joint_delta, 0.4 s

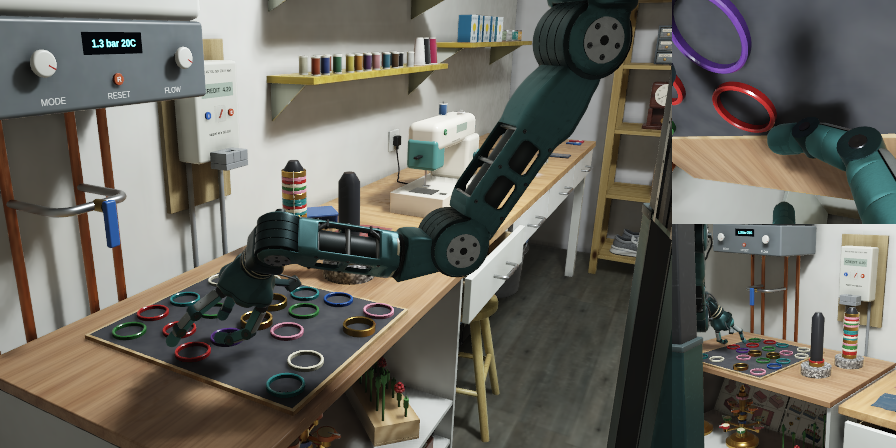R joints -25 26 77 -48 -83 -78, 607 131 49, 44 6 -89, -32 94 -9, 95, tips 0 -81 152, -2 -1 144, -73 42 153. Torso joints 684. Base. Camera 224 960 523, 21 -93 -30, -98 -22 0

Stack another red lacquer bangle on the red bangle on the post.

R489530426492525539501t500500500i500500499m500500500 B500500500
